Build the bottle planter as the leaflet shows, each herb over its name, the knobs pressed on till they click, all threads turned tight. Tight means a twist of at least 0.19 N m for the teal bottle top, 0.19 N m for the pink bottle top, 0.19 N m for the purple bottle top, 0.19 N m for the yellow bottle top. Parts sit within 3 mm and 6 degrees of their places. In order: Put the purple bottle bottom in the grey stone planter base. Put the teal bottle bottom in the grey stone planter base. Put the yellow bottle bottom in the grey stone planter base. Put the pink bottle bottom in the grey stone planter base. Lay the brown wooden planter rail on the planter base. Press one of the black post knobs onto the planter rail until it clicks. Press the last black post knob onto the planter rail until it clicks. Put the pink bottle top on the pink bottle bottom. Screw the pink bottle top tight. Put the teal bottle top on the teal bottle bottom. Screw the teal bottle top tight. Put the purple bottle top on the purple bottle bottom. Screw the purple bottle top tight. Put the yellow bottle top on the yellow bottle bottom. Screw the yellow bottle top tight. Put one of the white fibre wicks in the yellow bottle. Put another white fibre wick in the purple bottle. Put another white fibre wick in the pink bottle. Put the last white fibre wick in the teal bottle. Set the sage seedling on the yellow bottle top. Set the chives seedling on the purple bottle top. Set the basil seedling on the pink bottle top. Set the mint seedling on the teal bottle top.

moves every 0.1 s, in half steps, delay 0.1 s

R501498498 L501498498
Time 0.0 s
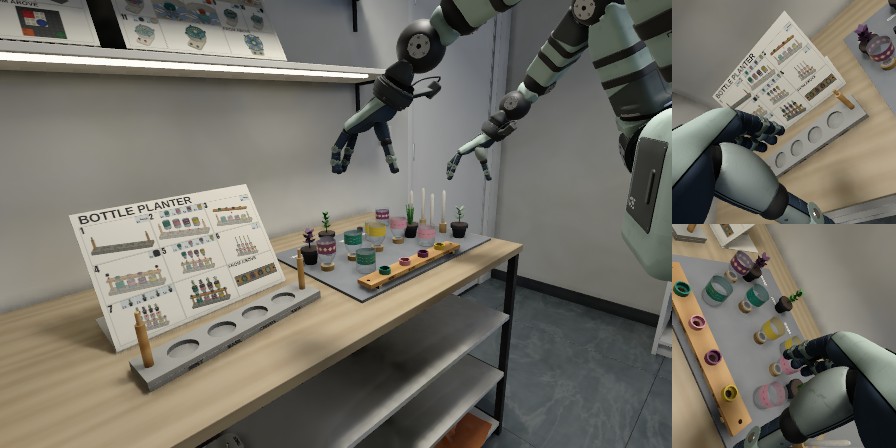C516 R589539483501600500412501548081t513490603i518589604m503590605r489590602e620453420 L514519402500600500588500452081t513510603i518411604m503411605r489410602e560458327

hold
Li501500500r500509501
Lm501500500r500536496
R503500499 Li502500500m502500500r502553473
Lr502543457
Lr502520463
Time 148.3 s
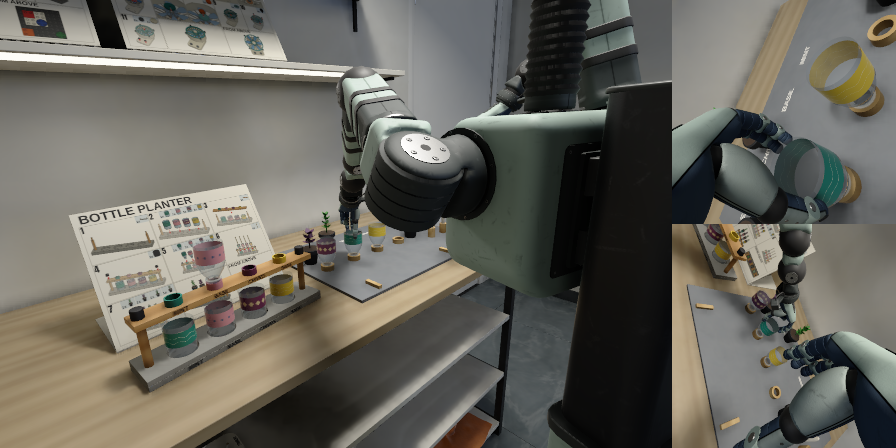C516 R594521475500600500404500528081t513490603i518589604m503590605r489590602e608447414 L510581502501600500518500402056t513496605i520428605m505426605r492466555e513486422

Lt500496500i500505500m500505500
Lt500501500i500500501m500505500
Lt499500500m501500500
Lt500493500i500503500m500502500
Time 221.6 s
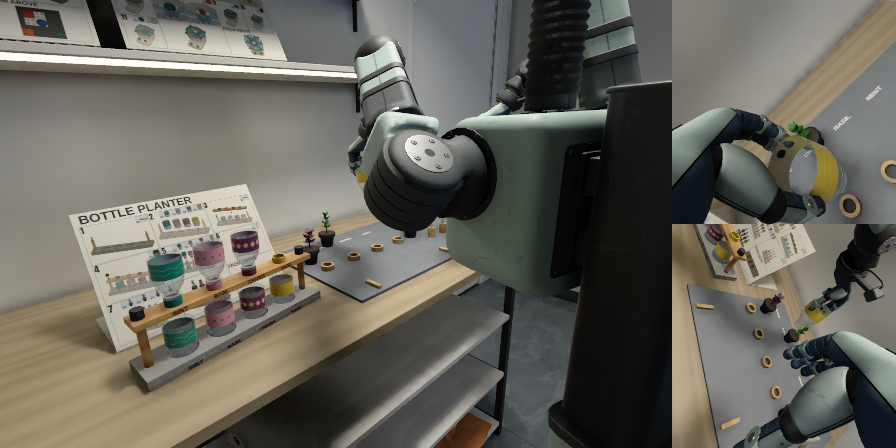C516 R594521475500600500404500528081t513490603i518589604m503590605r489590602e608447414 L519535504510599505569496427049t513493605i520431605m505432605r492469553e521474416

L466498450502466497500
L465498449501464496500
L466502450501464496500
L466504450501464498500
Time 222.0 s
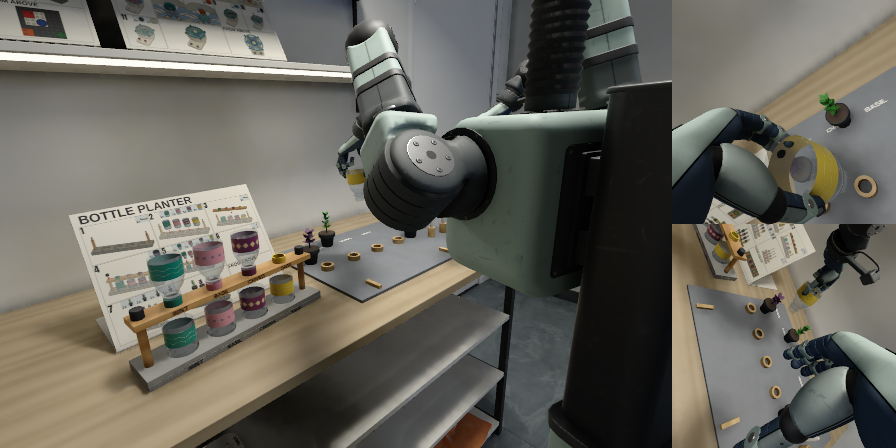C516 R594521475500600500404500528081t513490603i518589604m503590605r489590602e608447414 L512535494511599509585495448049t513493605i520431605m505432605r492469553e517469412

L468504451501464498500
L468504451502464497500
L468506451504464498500
L468508451503464499500e498488489
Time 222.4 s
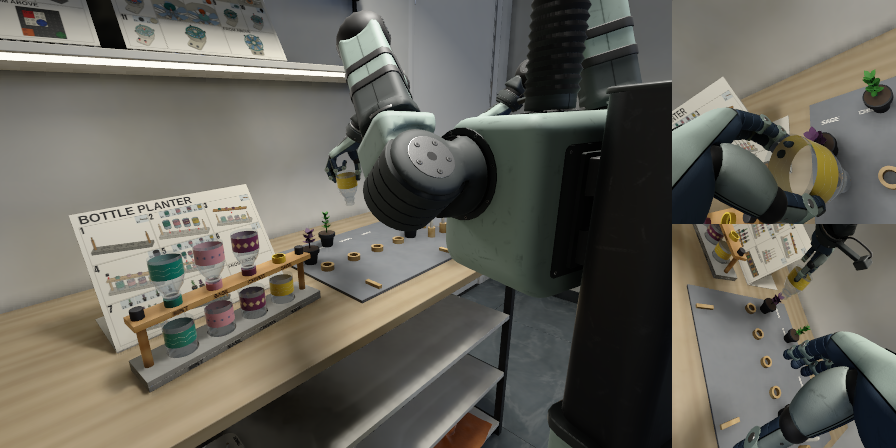C516 R594521475500600500404500528081t513490603i518589604m503590605r489590602e608447414 L504536483510598514597494476049t513493605i520431605m505432605r492469553e512466408

L468508451503464499500e506486487
L468508451503464499500e505488486
L468508451501464498500e501490488
L468508451503464499500e501490488
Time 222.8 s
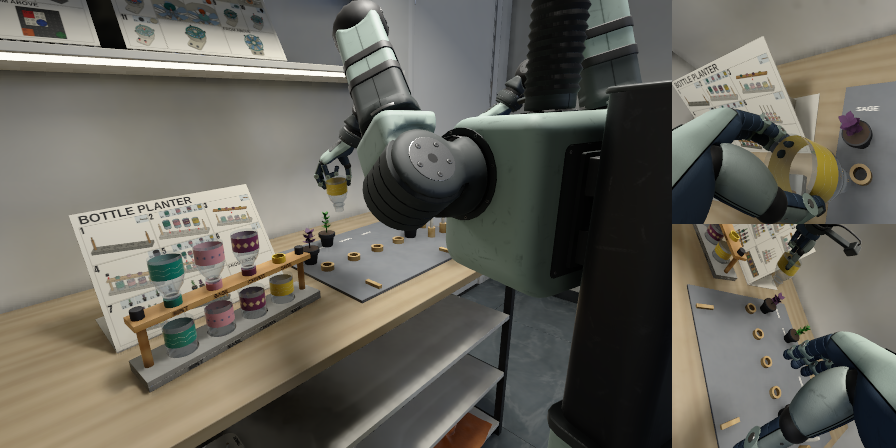C516 R594522475500600500404500528081t513490603i518589604m503590605r489590602e608447414 L498538475506598518600494500049t513493605i520431605m505432605r492469553e513464406

L468510451503464499500e501490488
L468510451503464499500e500492490
L469510452503464499500e493496493
L469510452503464499500e485500494
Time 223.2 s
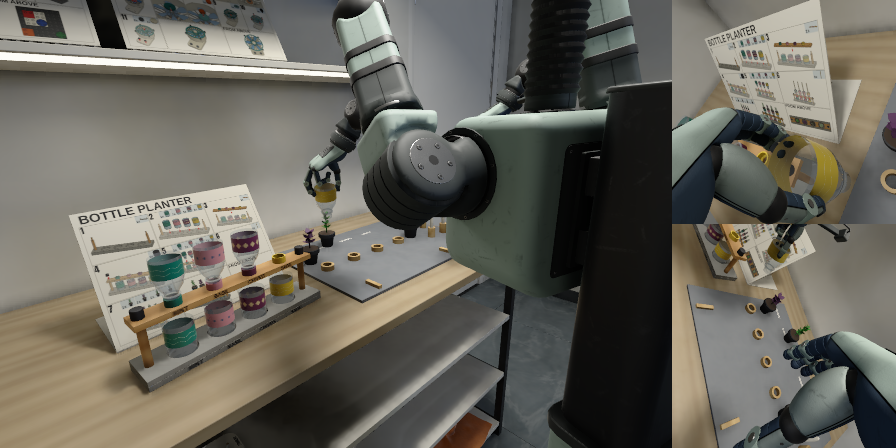C516 R594521475500600500404500528081t513490603i518589604m503590605r489590602e608447414 L491540465501598522596493526049t513493605i520431605m505432605r492469553e513461403

L467510453503464499500e487498494
L467510453504464501500e493496493
L469510452503464502500e490498493
L471510454502466501500e491500496
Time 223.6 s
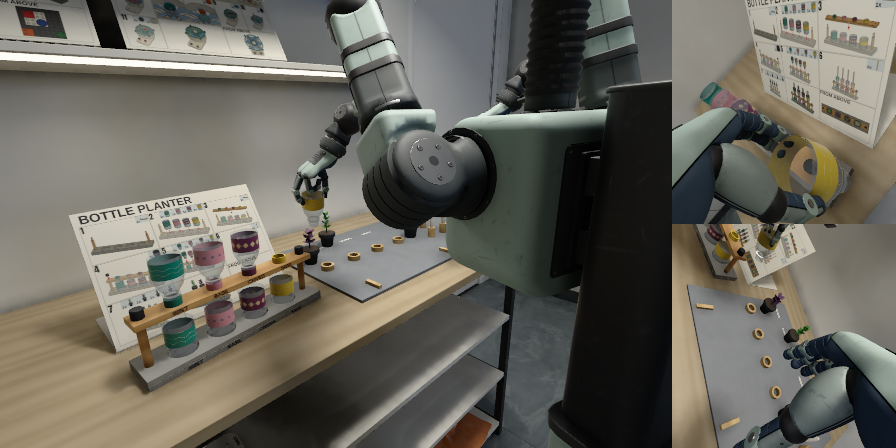C516 R594521475500600500404500528081t513490603i518589604m503590605r489590602e608447414 L483542455495597524585492551049t513493605i520431605m505432605r492469553e510460401

L469510452503464499500e492498494
L469510452504464501500
L469510452503464502500
L468512454502464501500
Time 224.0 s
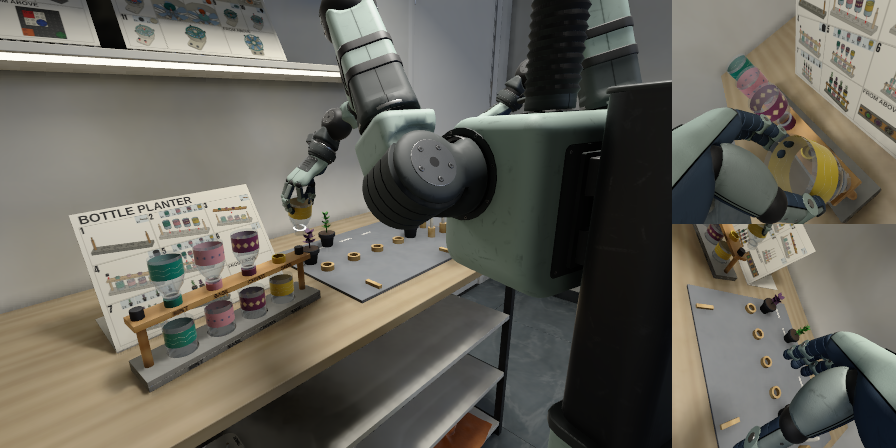C516 R594521475500600500404500528081t513490603i518589604m503590605r489590602e608447414 L476544445488596524569490572049t513493605i520431605m505432605r492469553e507460399

L470512455502464501500e482504498
L472514456502466504500e491502499
L479516466502472504500e489506502
L485516475502478501500e485510504
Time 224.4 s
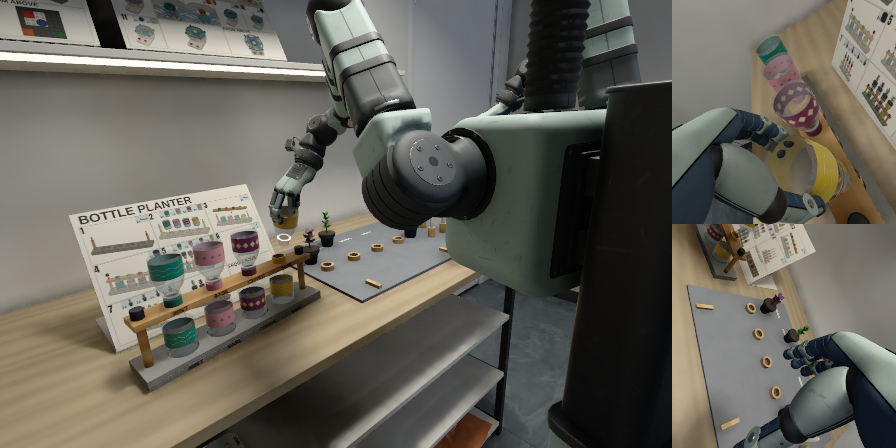C516 R593521475500600500404500528081t513490603i518589604m503590605r489590602e608447414 L469548435479595522545490589049t513493605i520431605m505432605r492469553e502461398

L492510487500488500500
hold
hold
hold
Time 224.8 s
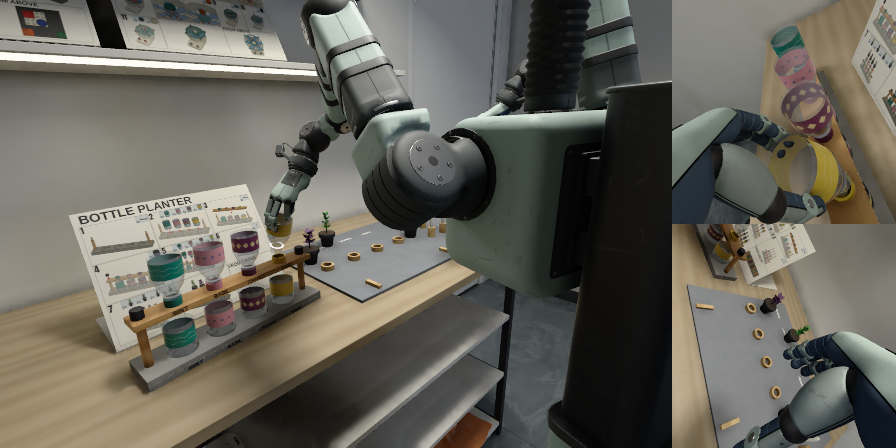C516 R593521475500600500404500528081t513490603i518589604m503590605r489590602e608447414 L467550433477595520538490592049t513493605i520431605m505432605r492469553e501462399

hold
hold
L501498498
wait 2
L501502498501500498500
L501506498
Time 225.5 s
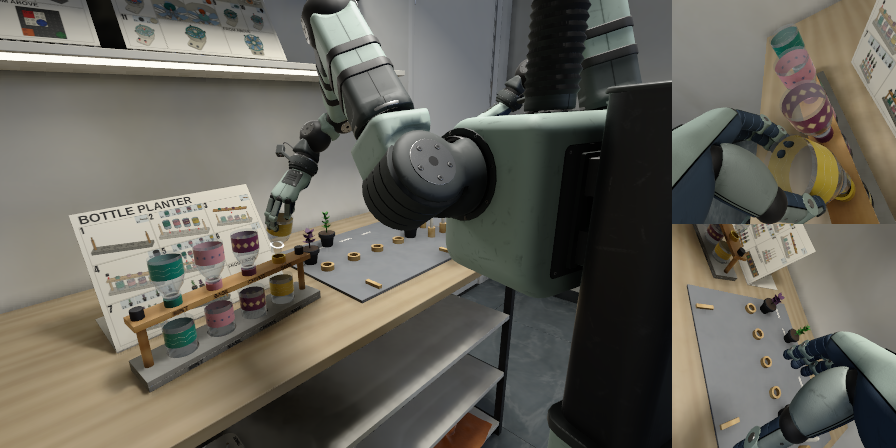C516 R594521475500600500404500528081t513490603i518589604m503590605r489590602e608447414 L467550433478595520539490592049t513493605i520431605m505432605r492469553e501462398

L501510498499500497500
L501510498
L501506498499500497500
L502502497
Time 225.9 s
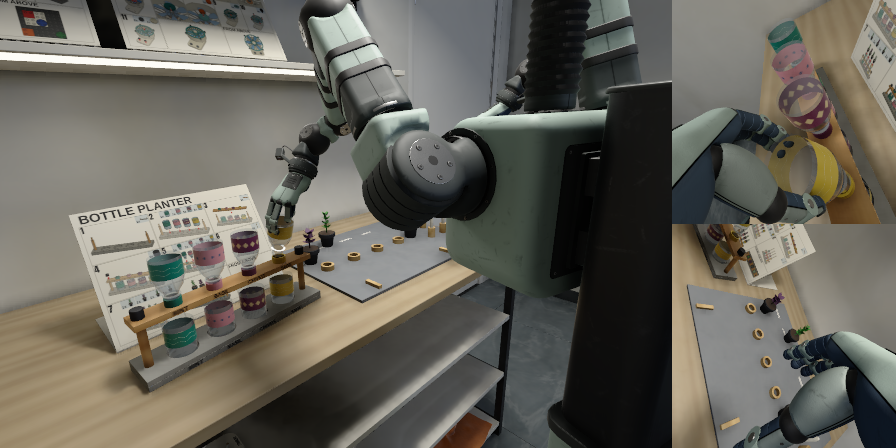C516 R593521475500600500404500528081t513490603i518589604m503590605r489590602e608447414 L467552433479596520538489592049t513493605i520431605m505432605r492469553e500462399

L503500495
L505500493
L505498493
L501498498497500498500
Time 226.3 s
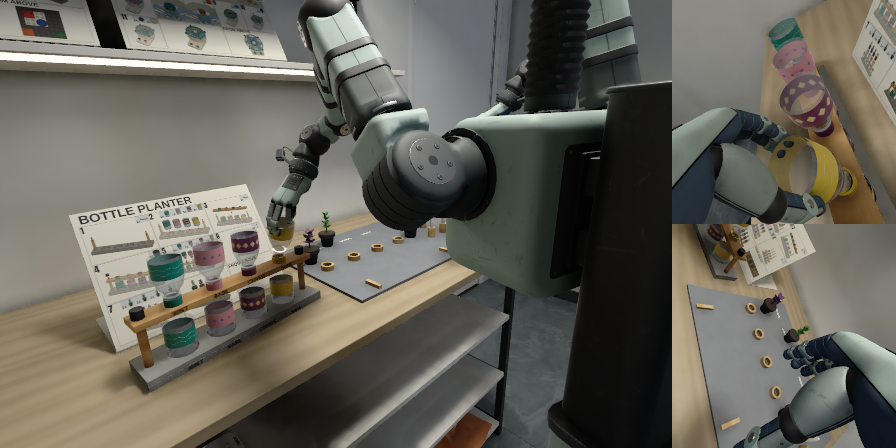C516 R594521475500600500404500528081t513490603i518589604m503590605r489590602e608447414 L468552433480596520538489592049t513493605i520431605m505432605r492469553e500462399

L495498504491500492500
L491498506489500488500
L490498508489500488500
L491500506489500488500
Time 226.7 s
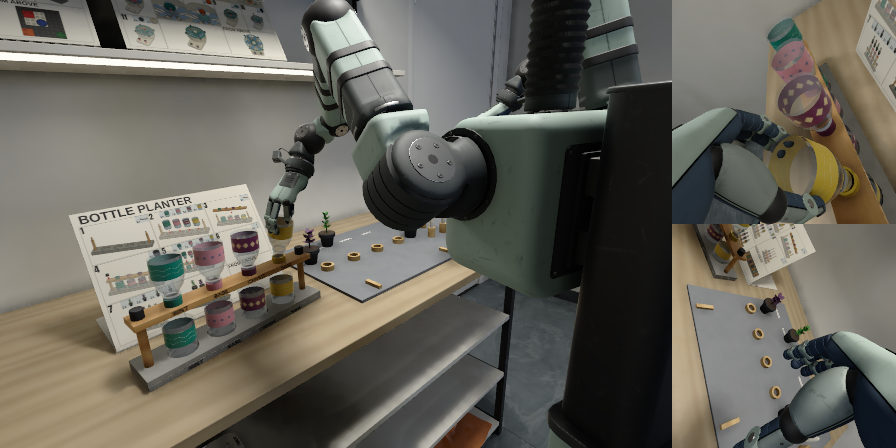C516 R593521475500600500404500528081t513490603i518589604m503590605r489590602e608447414 L467552434486598514538493592049t513493605i520431605m505432605r492469553e501464401

L491498506489500488500
L491498506489500488500
L490500508491500489500
L490502508492500490500
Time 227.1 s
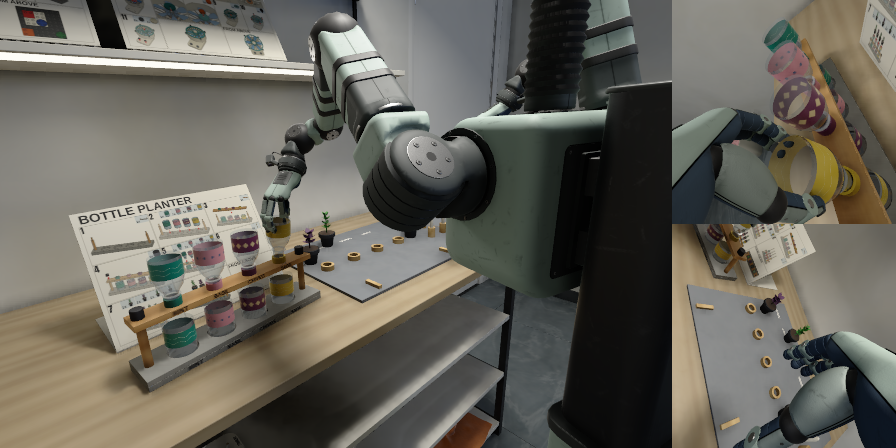C516 R594521475500600500404500528081t513490603i518589604m503590605r489590602e608447414 L465552435495600505537497593049t513493605i520431605m505432605r492469553e503468407

L491502506492500490500
L492502504493502493500
L496504502
L500504500
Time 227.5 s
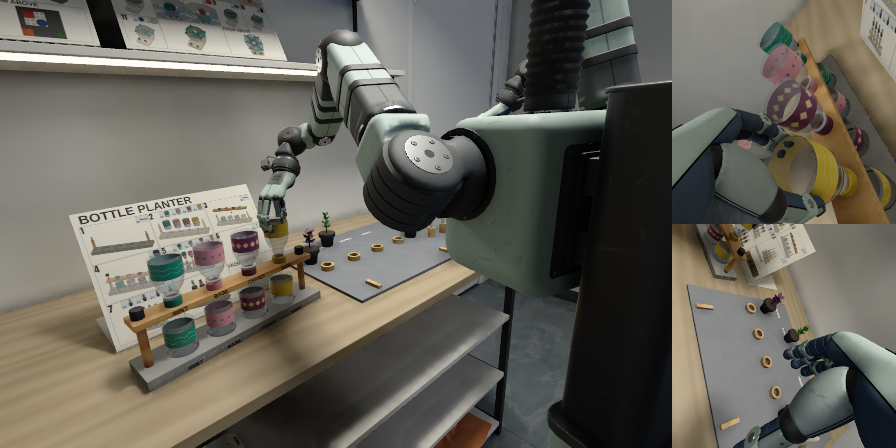C516 R593521475500600500404500528081t513490603i518589604m503590605r489590602e608447414 L463553437501600499538500593049t513493605i520431605m505432605r492469553e505473412

hold
hold
hold
L501500498
L500500500499506504500
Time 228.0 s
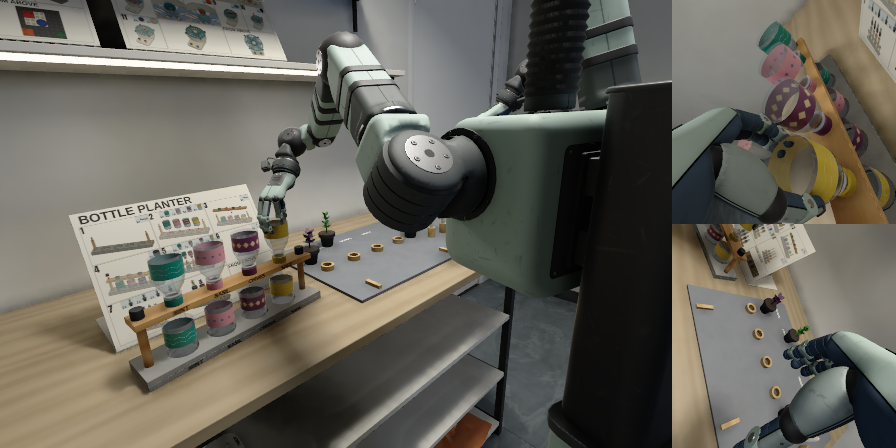C516 R593521475500600500404500528081t513490603i518589604m503590605r489590602e608447414 L464553437501600499538500593049t513493605i520431605m505432605r492469553e505473413

L500500500499542504500
L500500500501584503500
L501500498500602500500
L501500498500606500500
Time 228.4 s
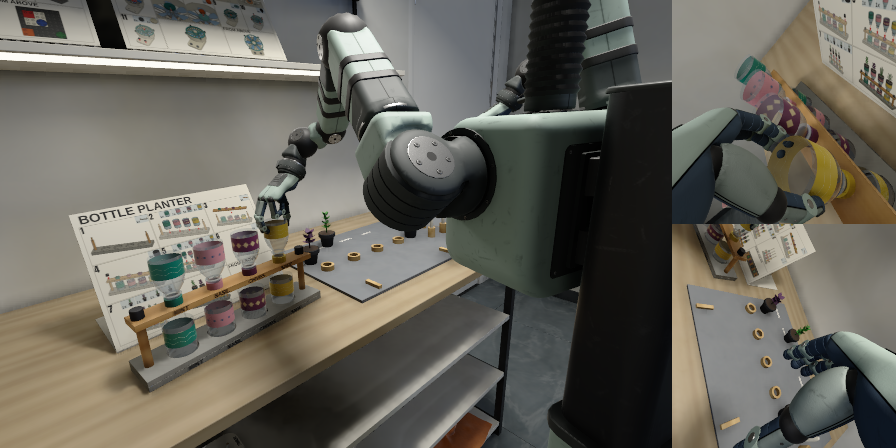C516 R594521475500600500404500528081t513490603i518589604m503590605r489590602e608447414 L463553437499600499572501570049t512493605i520431605m505432605r492469553e506468408

L500500500500606500500
L500500500500604500500
L500500500500606500500
L500500500500606500500
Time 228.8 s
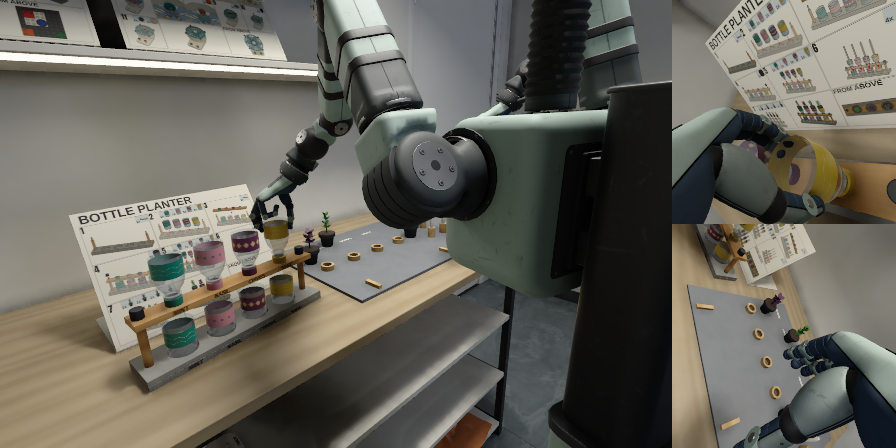C516 R594521475500600500404500528081t513490603i518589604m503590605r489590602e608447414 L463553437500600499600500498049t512493605i520431605m505432605r492469553e505457394

L500502500500604500500
L501502498500604500500
L501500498500604500500
L501502498500602500500e407538402
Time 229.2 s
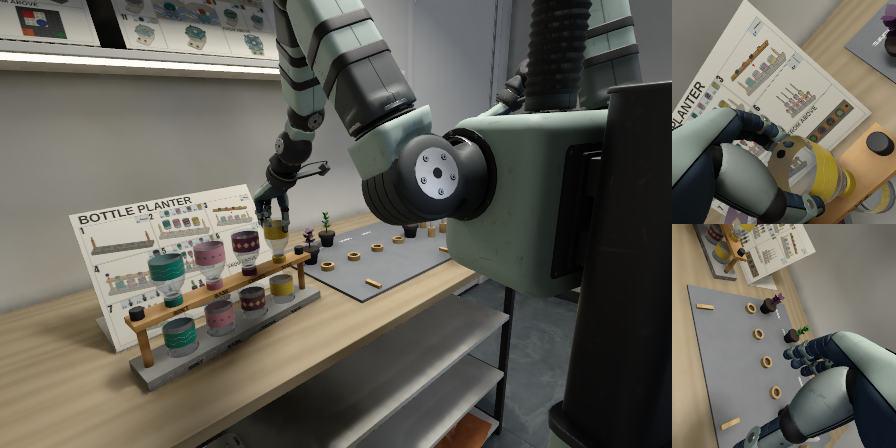C516 R593521475500600500404500528081t513490603i518589604m503590605r489590602e608447414 L464553438500600499570500428049t512493605i519431605m505432605r492469553e492454375

L501502498500604500500
L501502498499606502500
L499502497499606502500
L499502497497606501500
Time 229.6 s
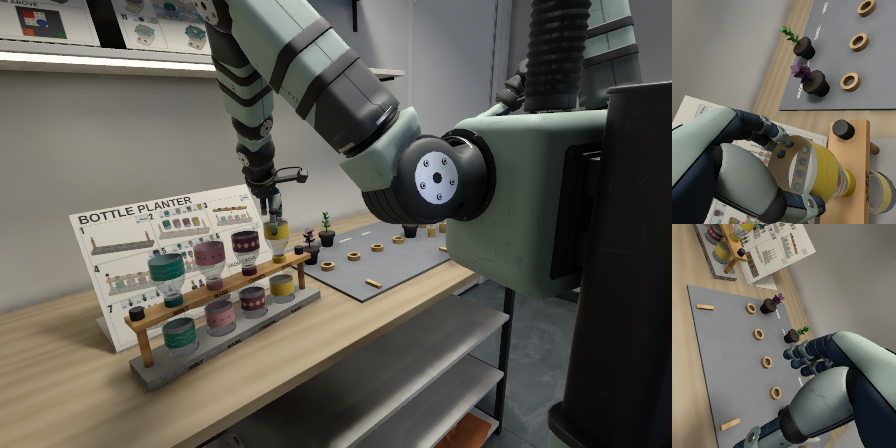C516 R593521474500600500404500528081t513490603i518589604m503590605r489590602e608447414 L464553438499600500499500400049t513493605i520431605m505432605r492469553e475462357

L499502497498606499500
L501502496498606499500
L501502496499608502500
L501500496497600501500
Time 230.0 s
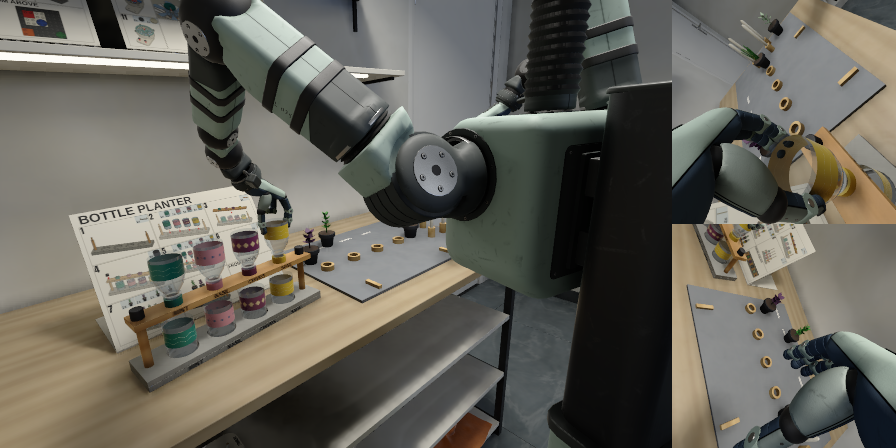C516 R593521475500600500404500528081t513490603i518589604m503590605r489590602e608447414 L464554438499600500421500438049t513493605i520431605m505432605r492469553e469470367

L501500496497564501500
L501502496497526501500
hold
L501500496
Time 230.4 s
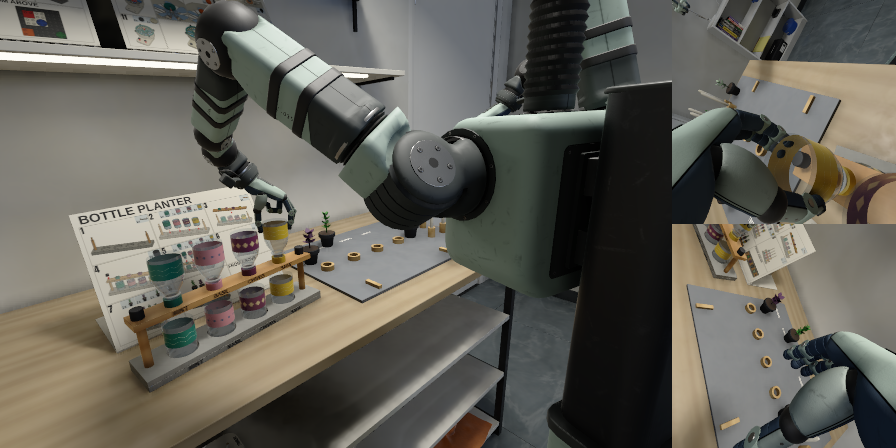C516 R593521475500600500404500528081t513490603i518589604m503590605r489590602e608447414 L464554438499600500407499463049t513493605i520431605m505432605r492469553e469472374

hold
Lt500491500i500505500m500505500r500501501
Lt500498500i500501500m500501500r500500501
Lt500501500i500499500m500499500r500499500
Lr500499499
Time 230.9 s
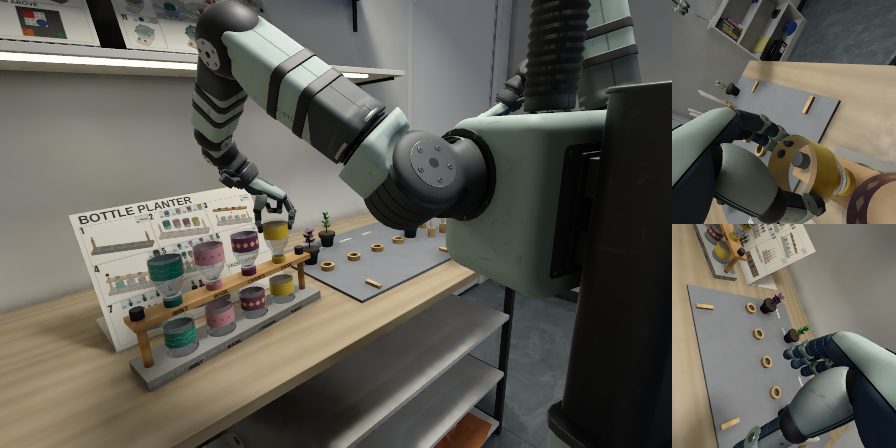C516 R593521475500600500404500528081t513490603i518589604m503590605r489590602e608447414 L464554437499600500407499463051t513494605i520430605m505430606r492470554e469472374

Lt500501500
Lt500501500i500499500m500499500
L501500498500488500500t500504500i500497500m500497500
L501500498500448500500t500506500i500492500m500491500r500499501
L501498498502412501500t500504500m500493500r500498502
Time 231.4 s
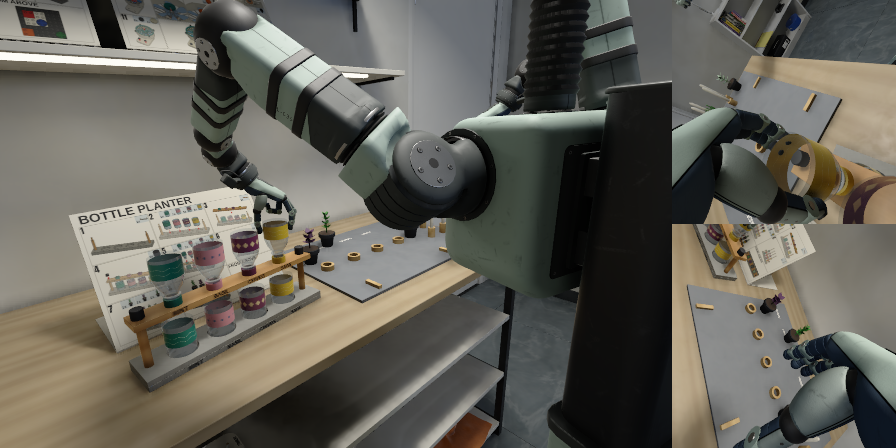C516 R593521475500600500404500528081t513490603i518589604m503590605r489590602e608447414 L463554438499600499415499448060t513498605i520425605m505426606r492469553e468471370

L502496497502398501500i500496500r500498502e503482425
L504496498502396501500
L503498499502394501500i500501500r500499501
L502500501500394500500
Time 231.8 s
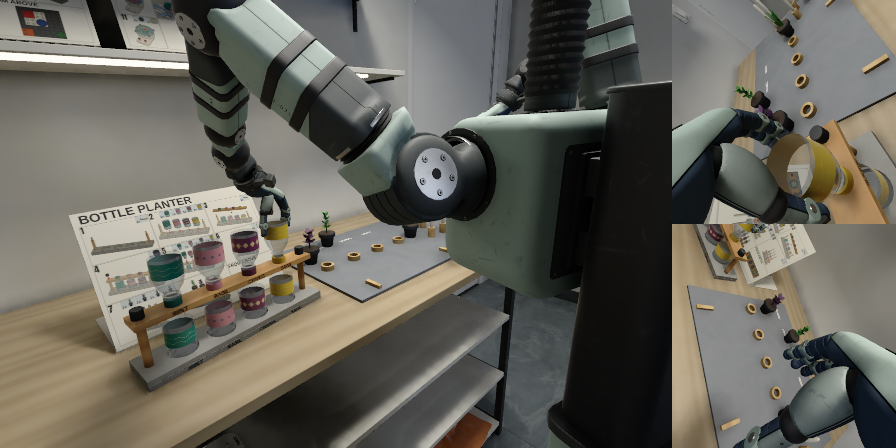C516 R593521474500600500404500528081t513490603i518589604m503590605r489590602e608447414 L464554437499600499466499406066t513500605i520421605m505421606r492467555e470467359

L502498501500396500500
L502498501502398501500
L502496501502398501500
L503498499502396501500
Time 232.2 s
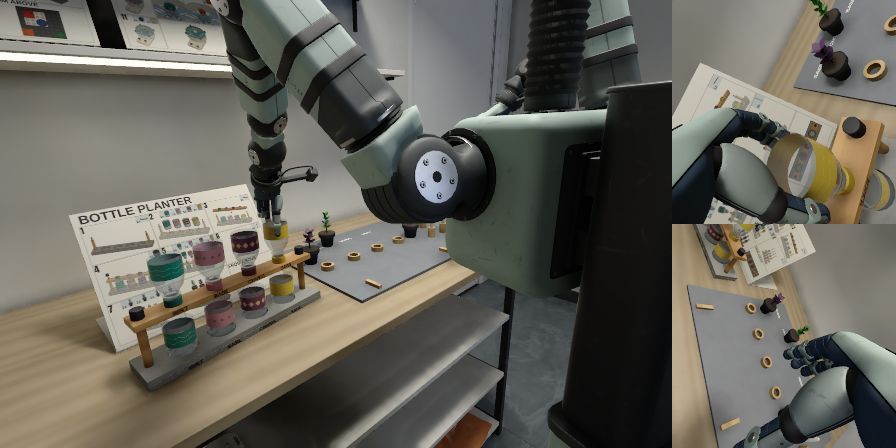C516 R593521475500600500404500528081t513490603i518589604m503590605r489590602e608447414 L463554437500600499542499409065t513500605i520422605m505421606r492466555e478460360

L504498501502396501500
L504498501502396501500
L502498501502394501500
L501498498502394501500
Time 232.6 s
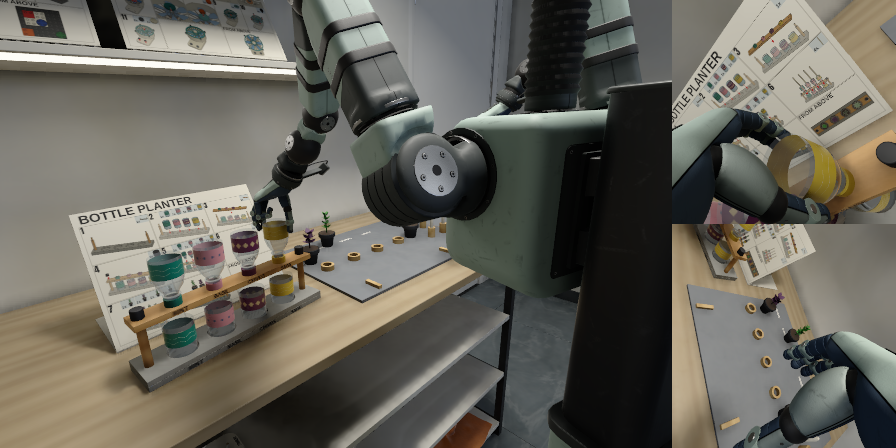C516 R594521475500600500404500528081t513490603i518589604m503590605r489590602e608447414 L463554437499600499596501474065t513500605i520422605m505421606r492466555e501454386

L501500498500392500500
L501500498500392500500
L499500497502394501500
L499500497502396501500
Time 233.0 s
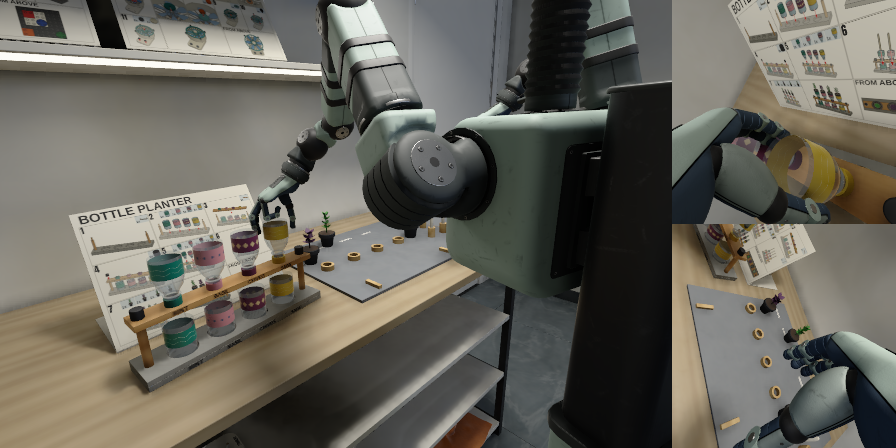C516 R594521475500600500404500528081t513490603i518589604m503590605r489590602e608447414 L464554437499600499590501543065t513500605i520422605m505421606r492466555e506460399

L501498496500396500500
L502498497501406498500
L503500499501442498500
hold
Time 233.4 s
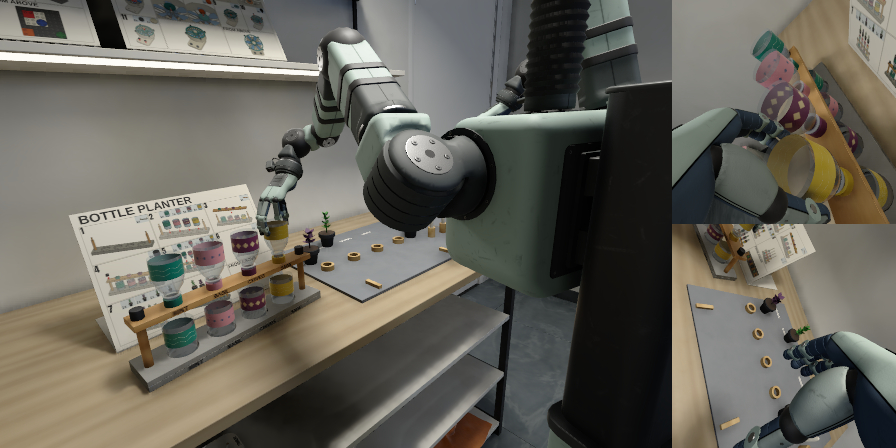C516 R593521475500600500404500528081t513490603i518589604m503590605r489590602e608447414 L464554438499600500540501592065t513500605i520422605m505421606r492466555e506472412

hold
hold
hold
L499500497
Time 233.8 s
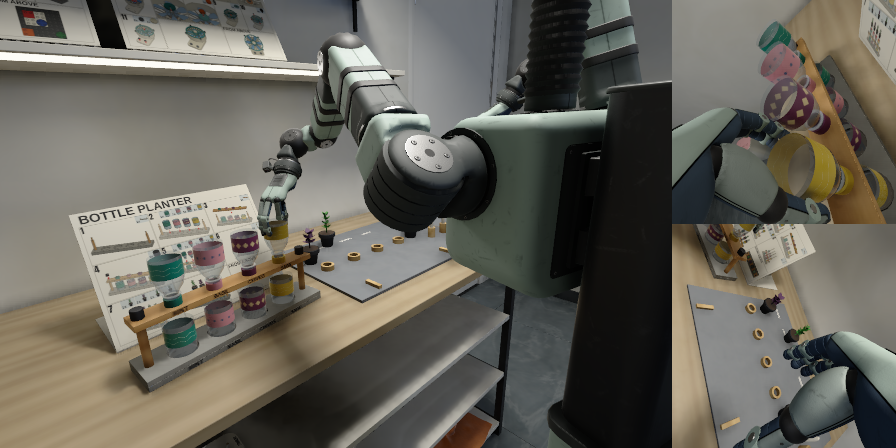C516 R594521475500600500404500528081t513490603i518589604m503590605r489590602e608447414 L464554437500600499537501593065t513500605i520422605m505421606r492466555e506474413

L498500496
hold
L501500496
hold
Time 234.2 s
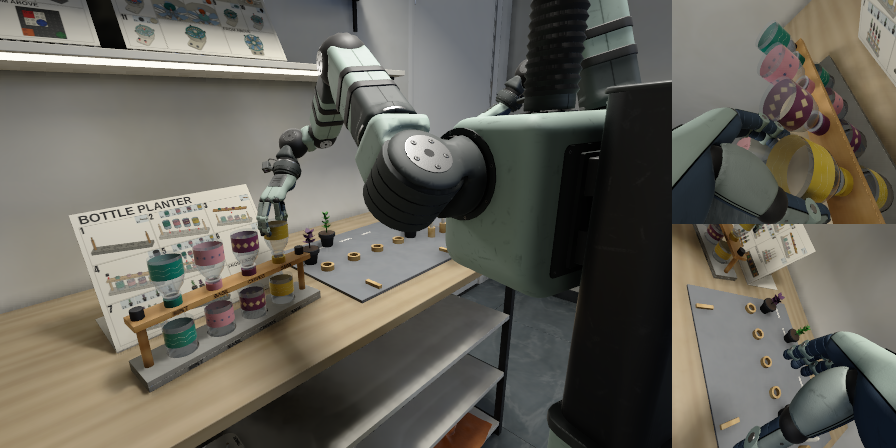C516 R593521475500600500404500528081t513490603i518589604m503590605r489590602e608447414 L463554437500600499538501593065t513500605i520422605m505421606r492466555e505474413

hold
L499498497t500499500i500502500m500502500
L499498497502500501500t500496500i500505500m500504500
L499498497i500505500m500504500
L501498496500498500500t500496500i500505500m501505500
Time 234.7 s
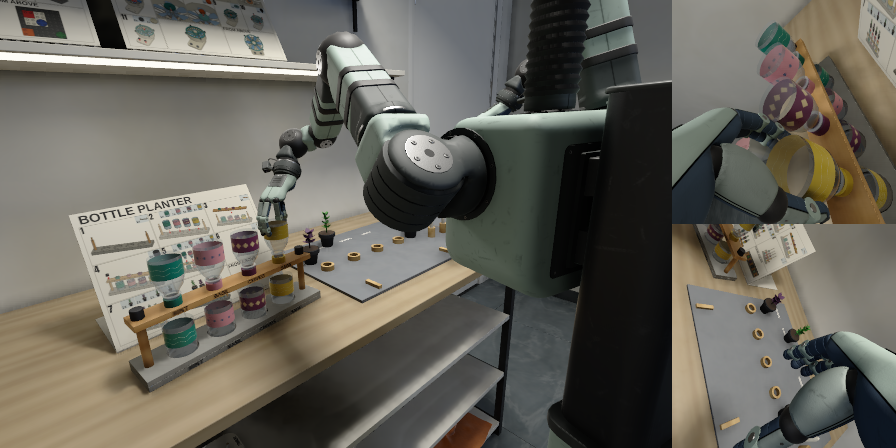C516 R594521475500600500404500528081t513490603i518589604m503590605r489590602e608447414 L463554437499600500538500593060t513498605i520425605m505424606r492466555e505473413

L499498497500500500500t500496500i500505500m501505500
Li500505500m500505500
Lt500497500i500501500m500505500
L502500497500506500500t500500499m500501500
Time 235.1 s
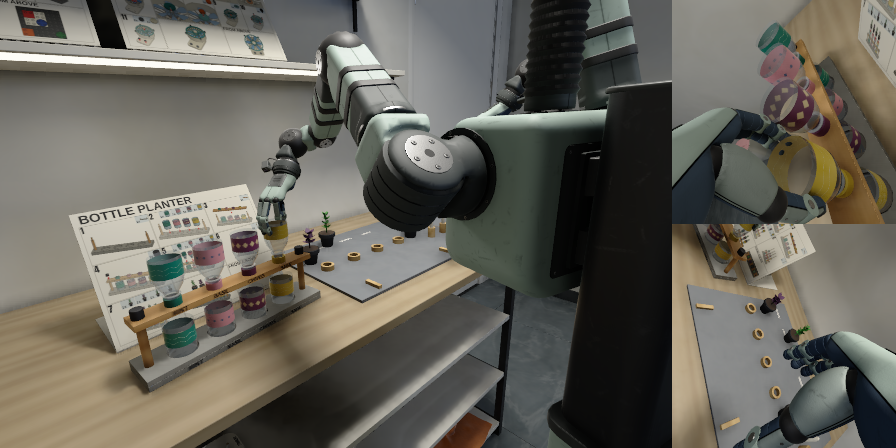C516 R593521475500600500404500528081t513490603i518589604m503590605r489590602e608447414 L463554437499600500538500593052t513494605i520429605m505429606r492466555e505473413

L502500497500542500500t500495500i500503500m500503499
L501500498500582500500t500489500i500507500m500505499r500500498
L501498498500602500500t500484499i499508499m500508498
L502498497500606500500r500500497
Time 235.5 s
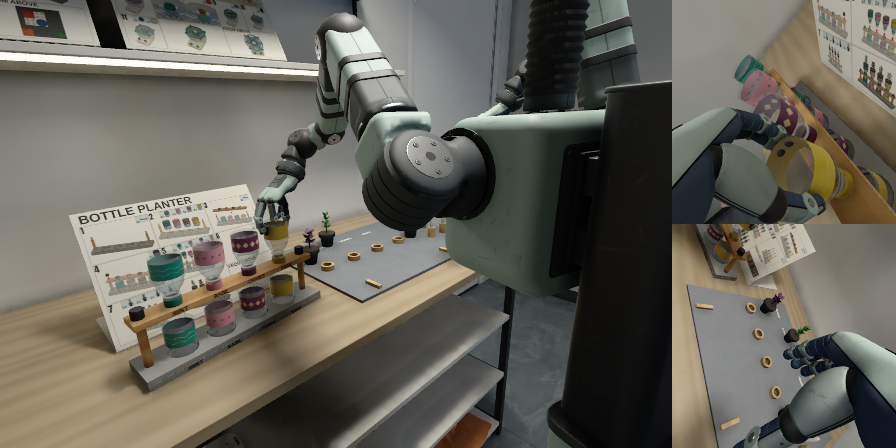C516 R593521475500600500404500528081t513490603i518589604m503590605r489590602e608447414 L463554437500600500572501570049t514492605i520431605m505430605r492466554e505468408

L499498497500604500500t499484498i499509499m500509498
L498498499500604500500r500500498
L498498499500604500500r500500498e466468426
L499498497502606501500r500500498
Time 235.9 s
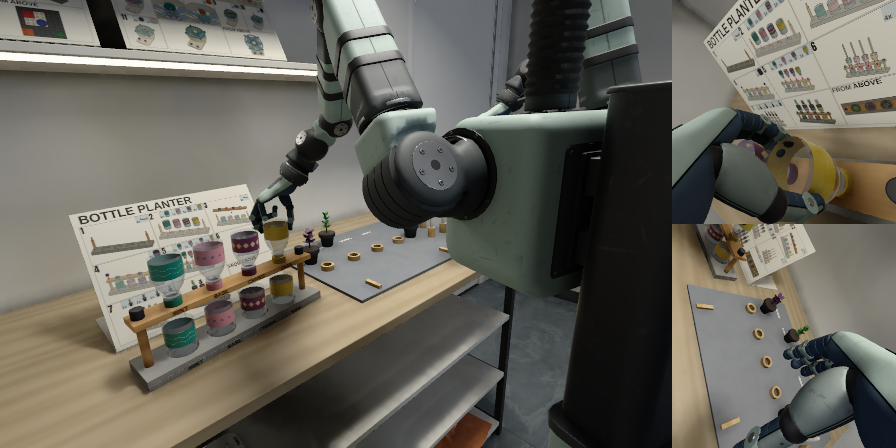C516 R594521475500600500404500528081t513490603i518589604m503590605r489590602e608447414 L464554437500600499600500498048t513492605i520431605m505431605r492466552e505457394

L498498496502606501500
L498498496500604500500t499483498r500500498
L497500498500604500500
L497500498500602500500
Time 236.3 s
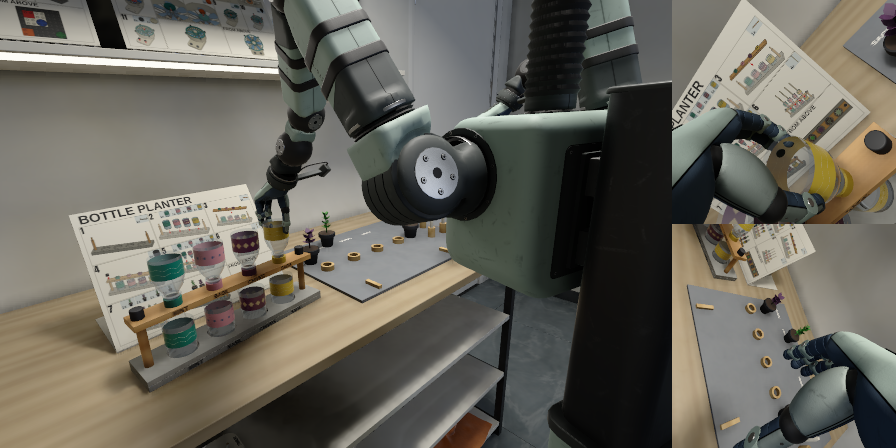C516 R594521475500600500404500528081t513490603i518589604m503590605r489590602e608447414 L464554437500600499569500428048t513492605i520431605m505431605r492466549e491454374

L497498498500602500500r500499499
L498498496500604500500e433550442
L498500496500606500500
L497500498500606500500
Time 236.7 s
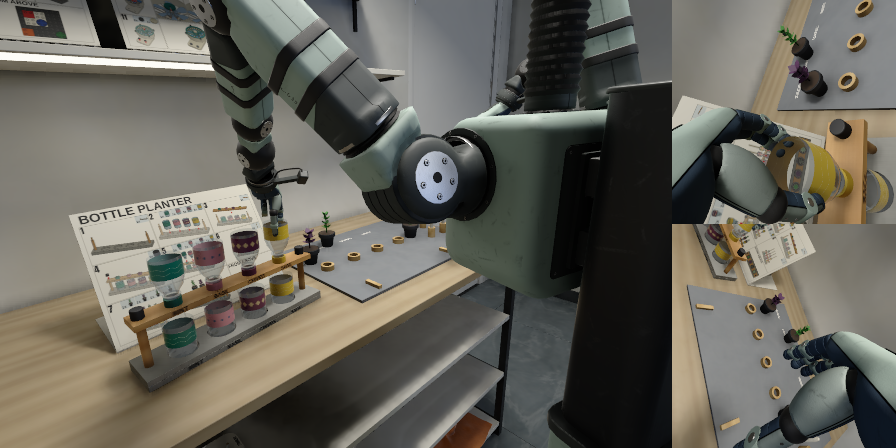C516 R593521475500600500404500528081t513490603i518589604m503590605r489590602e608447414 L464554437500600500499500400048t513492605i520431605m505431605r492465548e474463357

L497500498500606500500r500499499
L498498496499606502500
L498498496497604501500
L498498496497602501500
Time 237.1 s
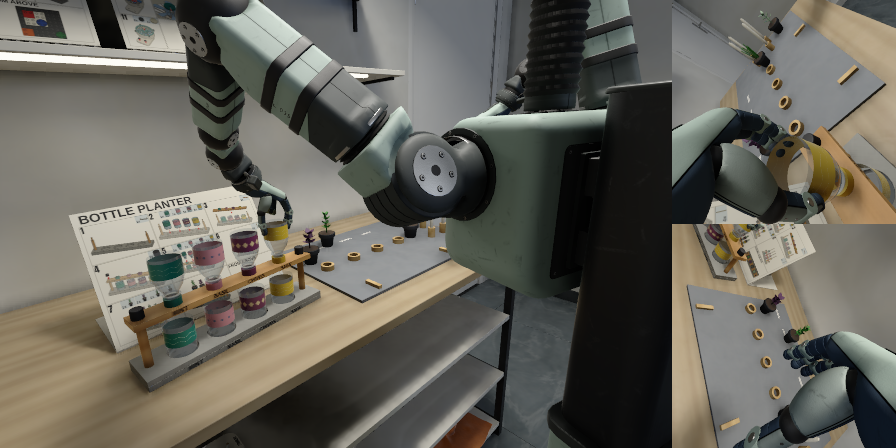C516 R593521475500600500404500528081t513490603i518589604m503590605r489590602e608447414 L464554437499600500428499430048t513492605i520431605m505431605r492464547e468469362

L498498496498566499500
L498498496498526499500
hold
hold
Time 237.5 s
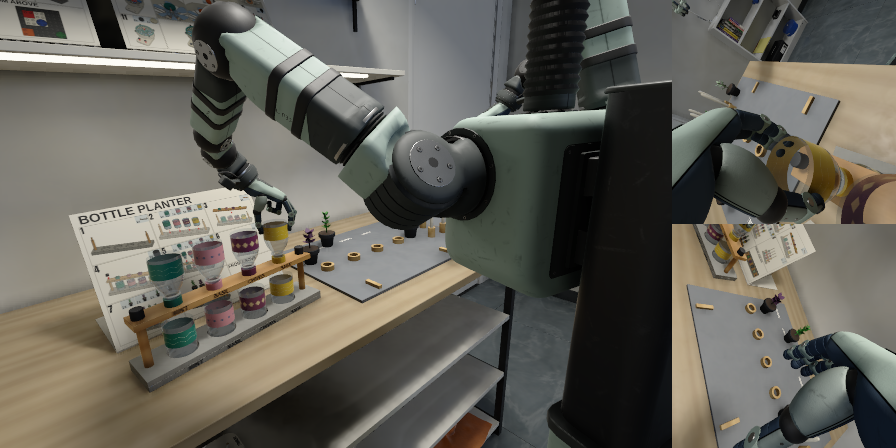C516 R593521475500600500404500528081t513490603i518589604m503590605r489590602e608447414 L464554437500600500407500464048t513492605i520431605m505431605r492464547e468472373

Lt499487499i499507500m500507499
L498498499499500502500t500495500i500503500m500503500
Lt501500500i500500499m500500499
L499498497499498502500t500501500i500499500m500499500
